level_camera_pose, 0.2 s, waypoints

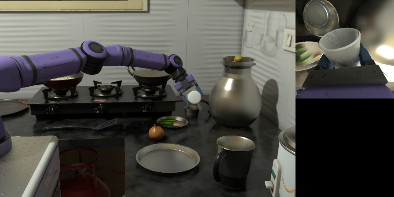R 216 429 1420, 53 79 -30, 84 -54 7, 65. Camera 541, 0 29 96, 100 0 0
R554607605553579470584446507065

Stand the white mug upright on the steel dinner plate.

R554607605554579472584445506050
